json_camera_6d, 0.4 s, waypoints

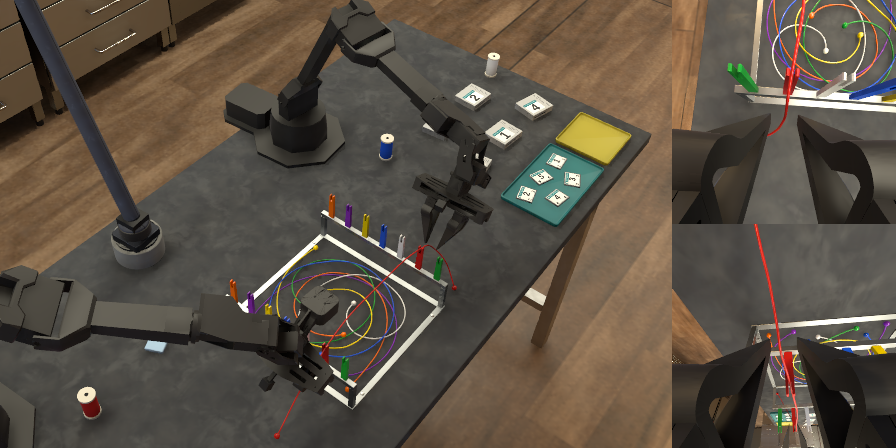R -53 242 1300, 21 43 88, -77 -48 42, 24. L 185 30 1510, -30 86 42, -79 -47 40, 24. Camera 1231, 3 -68 -73
{"right": {"position": [-0.053, 0.242, 1.300], "rotation": [-0.609, 0.759, -0.230, -0.765, -0.485, 0.424], "gripper": 0.024}, "left": {"position": [0.185, 0.030, 1.510], "rotation": [-0.537, 0.210, -0.817, -0.790, -0.466, 0.399], "gripper": 0.024}}

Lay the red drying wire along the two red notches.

{"right": {"position": [-0.054, 0.239, 1.299], "rotation": [-0.608, 0.760, -0.230, -0.765, -0.484, 0.424], "gripper": 0.028}, "left": {"position": [0.184, 0.028, 1.508], "rotation": [-0.536, 0.210, -0.817, -0.790, -0.466, 0.399], "gripper": 0.027}}
